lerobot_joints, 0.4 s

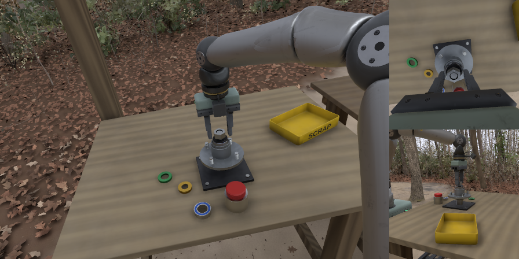R joints 25 31 53 86 -25 75 -149, 568 96 142, 0 0 -100, -3 -100 0, 46. Torso joints 403. Base. Camera -8 187 539, 84 -3 -54, -12 -98 -13
{"j1.pos": 25.4, "j2.pos": 31.4, "j3.pos": 52.5, "j4.pos": 86.2, "j5.pos": -25.4, "j6.pos": 74.8, "j7.pos": -148.6, "grip.pos": 42, "t1.pos": 402.6, "forward.pos": 0.0, "left.pos": 0.0, "turn_left.pos": 0.0}

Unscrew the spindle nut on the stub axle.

{"j1.pos": 19.8, "j2.pos": 28.5, "j3.pos": 43.3, "j4.pos": 85.8, "j5.pos": -20.0, "j6.pos": 73.5, "j7.pos": -113.5, "grip.pos": 42, "t1.pos": 402.6, "forward.pos": 0.0, "left.pos": 0.1, "turn_left.pos": 0.0}
